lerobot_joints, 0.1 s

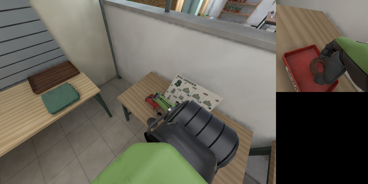R joints 0 32 58 -38 62, 396 -522 59, 0 0 -100, 56 -83 0, 48, tips 15 14 124, 24 77 125, 6 78 125, -10 43 55. Torso joints 887. Base. Head -40 53. Camera 106 -48 893, 46 -38 -80, -64 -77 0
{"j1.pos": -0.1, "j2.pos": 32.2, "j3.pos": 58.1, "j4.pos": -38.1, "j5.pos": 61.7, "grip.pos": 50, "thumb_x.pos": 15.4, "thumb_y.pos": 14.4, "thumb_z.pos": 124.2, "index_x.pos": 23.9, "index_y.pos": 77.4, "index_z.pos": 125.4, "middle_x.pos": 6.5, "middle_y.pos": 77.9, "middle_z.pos": 125.0, "ring_x.pos": -10.2, "ring_y.pos": 43.2, "ring_z.pos": 55.2, "t1.pos": 886.7, "forward.pos": 0.0, "left.pos": 0.0, "turn_left.pos": 0.0, "pan.pos": -40.1, "tilt.pos": 53.3}

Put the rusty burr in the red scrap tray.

{"j1.pos": 2.8, "j2.pos": 30.3, "j3.pos": 50.2, "j4.pos": -30.6, "j5.pos": 56.5, "grip.pos": 35, "thumb_x.pos": 16.1, "thumb_y.pos": 34.7, "thumb_z.pos": 120.7, "index_x.pos": 22.8, "index_y.pos": 65.6, "index_z.pos": 123.5, "middle_x.pos": 6.2, "middle_y.pos": 67.2, "middle_z.pos": 122.4, "ring_x.pos": -10.2, "ring_y.pos": 43.2, "ring_z.pos": 55.2, "t1.pos": 886.7, "forward.pos": 0.1, "left.pos": 0.0, "turn_left.pos": 0.0, "pan.pos": -39.9, "tilt.pos": 53.3}
